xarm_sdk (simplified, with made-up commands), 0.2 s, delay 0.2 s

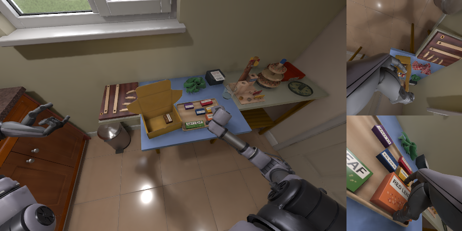R 399 -547 39, -16 -35 -92, 86 -50 4, 49, tips 14 3 125, 24 91 126, 5 43 70, -11 40 62, -27 38 57. L 710 175 334, 42 -91 0, 41 19 89, 37, tips 15 -11 125, 24 -82 126, 5 -44 74, -11 -40 66, -27 -38 60. Base. Head -36 56. Camera 217 -42 715, 45 -33 -83, -59 -81 0
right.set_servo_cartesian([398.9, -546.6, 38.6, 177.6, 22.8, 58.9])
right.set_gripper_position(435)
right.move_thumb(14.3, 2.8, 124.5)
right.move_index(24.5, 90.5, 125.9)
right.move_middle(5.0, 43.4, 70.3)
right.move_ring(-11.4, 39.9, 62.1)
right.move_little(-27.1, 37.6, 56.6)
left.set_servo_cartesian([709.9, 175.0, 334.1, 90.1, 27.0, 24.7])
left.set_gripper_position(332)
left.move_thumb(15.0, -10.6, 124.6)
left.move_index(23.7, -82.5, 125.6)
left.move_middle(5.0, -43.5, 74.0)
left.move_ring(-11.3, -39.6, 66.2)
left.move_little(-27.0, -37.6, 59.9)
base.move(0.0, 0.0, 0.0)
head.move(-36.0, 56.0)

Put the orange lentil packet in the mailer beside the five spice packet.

right.set_servo_cartesian([398.9, -546.5, 43.6, 177.6, 22.8, 58.9])
right.set_gripper_position(303)
right.move_thumb(15.9, 20.4, 124.5)
right.move_index(23.6, 73.8, 125.8)
right.move_middle(5.0, 43.4, 65.8)
right.move_ring(-11.4, 40.9, 57.1)
right.move_little(-27.1, 38.7, 52.9)
left.set_servo_cartesian([710.0, 174.9, 334.2, 90.0, 27.0, 24.7])
left.set_gripper_position(333)
left.move_thumb(15.2, -10.7, 124.6)
left.move_index(23.9, -82.8, 125.6)
left.move_middle(5.0, -43.5, 73.9)
left.move_ring(-11.3, -39.5, 66.2)
left.move_little(-27.0, -38.3, 59.5)
base.move(0.1, 0.1, 0.0)
